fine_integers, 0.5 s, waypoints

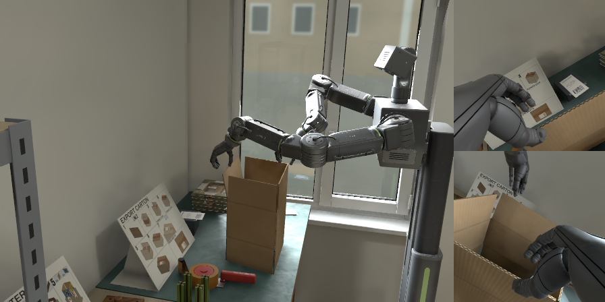R 473 68 1201, 8 23 -97, 100 -5 7, 34, tips 13 16 105, 17 62 106, 3 63 105, -10 63 102, -23 65 92. L 707 171 1198, -8 -26 -96, -100 -1 8, 34, tips 13 -16 104, 18 -63 105, 4 -63 105, -11 -62 102, -24 -65 92. Base. Camera 309 1803 1714, 22 -94 -26, -97 -24 2
47262,6844,120133,-21728,-20841,-3400,3387,1291,1603,10456,1729,6206,10557,305,6293,10502,-1025,6291,10182,-2307,6458,9154,70687,17112,119840,20694,-20282,1833,3399,1266,-1599,10433,1773,-6257,10529,367,-6260,10481,-1086,-6245,10229,-2355,-6515,9202,0,0,0

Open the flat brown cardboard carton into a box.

47175,6729,115913,-21675,-21012,-3599,3397,1262,1538,10439,1732,6255,10559,287,6253,10505,-1010,6266,10215,-2292,6500,9135,69641,16939,115752,20759,-20273,1897,3395,1255,-1599,10428,1777,-6332,10527,365,-6315,10526,-1083,-6237,10230,-2349,-6464,9201,-6,-5,-1
